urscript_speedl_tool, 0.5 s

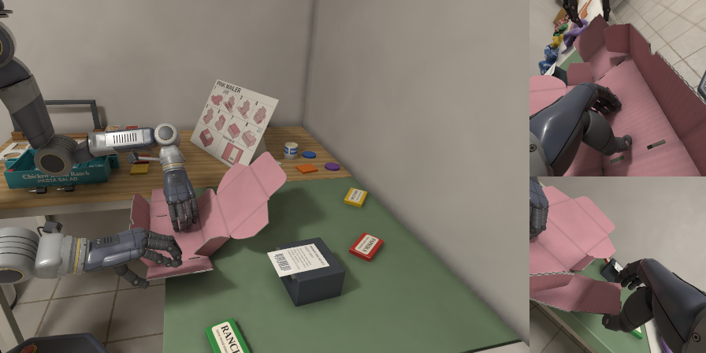R -186 460 491, 54 82 18, 71 -56 43, 61, tips 15 8 124, 21 84 126, 4 84 125, -13 85 122, -27 84 111. L -221 537 761, 4 100 0, -35 1 93, 53, tips 15 -13 124, 21 -80 125, 4 -81 125, -12 -81 122, -28 -83 109. Base. Camera 554, 2 45 89, 100 -4 0

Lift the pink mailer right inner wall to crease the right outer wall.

speedl(in_tool([0.111, 0.075, -0.104, 0.22, 0.02, -0.24]), a=5) # right
rq_move(99) # right
set_thumb([-0.001, 0.002, 0.000]) # right
set_index([0.000, 0.000, 0.000]) # right
set_middle([0.000, 0.000, 0.000]) # right
set_ring([0.000, 0.000, 0.000]) # right
set_little([0.000, 0.000, 0.000]) # right
speedl(in_tool([0.000, 0.001, 0.000, 0.00, 0.00, 0.00]), a=5) # left
rq_move(126) # left
set_thumb([0.000, -0.001, 0.002]) # left
set_index([0.000, 0.000, 0.000]) # left
set_middle([0.000, 0.000, 0.000]) # left
set_ring([0.000, 0.000, 0.000]) # left
set_little([0.000, 0.000, 0.000]) # left
set_base([0.000, 0.000, 0.000])
